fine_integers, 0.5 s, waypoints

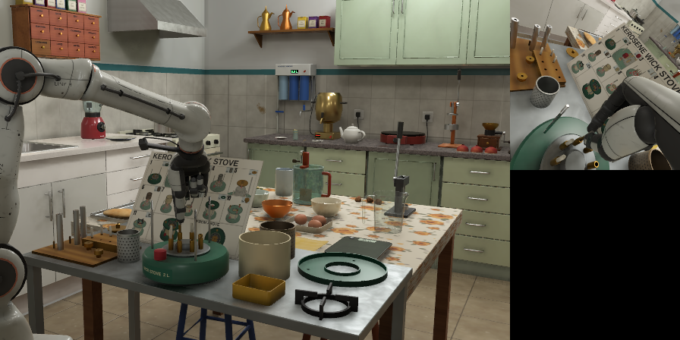R 524 -260 148, 3 1 -100, 96 27 3, 0, tips 21 55 176, 24 77 178, 9 64 90, -14 61 79, -31 60 72. Base. Camera -844 -562 483, 99 8 -15, 8 -100 1
52391,-26002,14800,18819,24914,360,0,2149,5484,17629,2361,7707,17842,932,6370,8971,-1420,6106,7934,-3104,5964,7208,0,0,0

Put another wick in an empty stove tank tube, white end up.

52346,-25987,13412,18819,24918,356,0,2449,7085,17129,2614,6040,17229,931,6366,8951,-1443,6151,7902,-3039,5961,7208,-1,5,0
